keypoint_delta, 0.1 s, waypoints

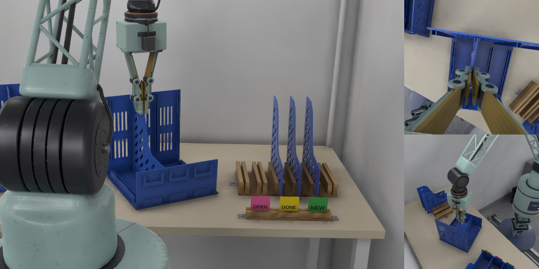R -159 459 1561, 0 100 0, 89 0 46, 2. Base. Camera 693, 1 33 94, 100 -3 0

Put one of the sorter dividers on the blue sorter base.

R500502500484499492516499509 B500500500
